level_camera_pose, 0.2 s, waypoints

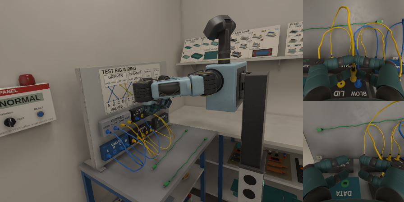R 73 354 1198, -3 100 2, -60 -1 -80, 21, tips 19 -18 110, 19 19 109, -19 18 109, -19 -18 109. L -35 348 1038, 1 100 -1, -60 0 -80, 0, tips 19 5 106, 19 -6 106, -19 -11 107, -19 11 107. Base. Camera 602, -2 23 97, 100 8 0
R518589549497600502440499420021t500500500i500500500m500500500r500500500 L491587509501600499440500420000t500500500i500500500m500500500r500500500 B500500500

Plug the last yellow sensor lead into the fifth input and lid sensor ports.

R529583550499600500440500420020i500500499r500499501 L492592521500600500440500420000t500490492i500516485m500519483r500481484
